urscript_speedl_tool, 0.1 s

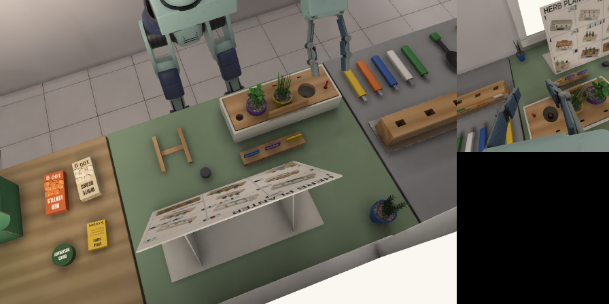R 220 689 547, 14 64 -76, -98 -1 -20, 66. Base. Camera 891, -5 91 41, 100 5 0

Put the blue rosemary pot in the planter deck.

speedl(in_tool([0.083, -0.034, 0.214, 0.19, 0.04, -0.08]), a=5)
rq_move(133)
set_base([0.000, 0.000, 0.00])
